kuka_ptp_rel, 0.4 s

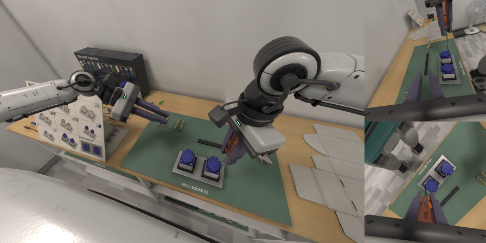R joints 97 24 -83 116 -80 96 -29, 346 -52 215, 0 0 -100, 85 52 0, 25. L joints 47 81 -53 117 -54 48 -69, 430 187 215, 26 -79 -55, -96 -19 -19, 20. Torso joints 377. Base. Camera 144 24 545, 64 21 -74, 31 -95 0

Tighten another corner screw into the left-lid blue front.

R: PTP_REL {A1 1.64, A2 0.78, A3 -1.61, A4 0.96, A5 0.67, A6 -1.91, A7 46.60}
R: GRIP(0.0)
L: PTP_REL {A1 0.02, A2 -0.03, A3 -0.01, A4 0.02, A5 -0.06, A6 0.00, A7 0.07}
